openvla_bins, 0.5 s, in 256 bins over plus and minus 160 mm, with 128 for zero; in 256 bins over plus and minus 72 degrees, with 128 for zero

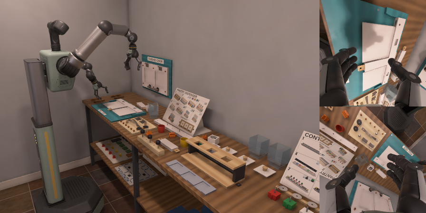R -210 -305 1955, -1 95 32, -96 -9 25, 69, tips 0 -44 145, 23 43 146, 0 42 147, -23 43 147. L -548 -114 2389, 40 75 53, 73 -61 31, 76, tips 0 47 145, 23 -46 147, 0 -46 147, -23 -46 147. Base. Camera 1619, 0 -95 -32

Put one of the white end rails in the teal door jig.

127 128 128 128 128 128 138 128 128 128 128 128 128 128 128 128 128 128 128 128 128 128 128 128 128 155 128 128 128 128 128 128 128 128 128 128 128 128 166 120 128
